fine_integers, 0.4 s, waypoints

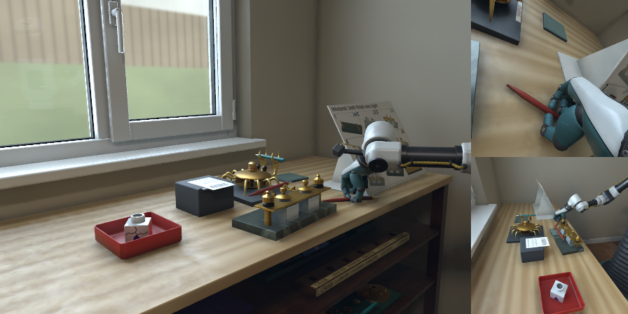R 429 -556 -5, 0 0 -100, 50 -87 0, 1, tips 18 35 106, 19 56 107, 6 44 72, -10 40 64, -21 39 57. Base. Camera 383 517 317, 34 -92 -18, -94 -34 -2
42924,-55646,-469,-30339,-8110,18,52,1791,3454,10586,1899,5643,10699,642,4369,7165,-1015,4020,6403,-2149,3932,5719,0,0,0

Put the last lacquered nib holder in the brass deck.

43027,-55562,3701,-30168,-8941,-73,50,1751,3789,10414,1889,5292,10614,646,4374,6685,-1008,4007,5984,-2063,3978,5450,0,-10,0
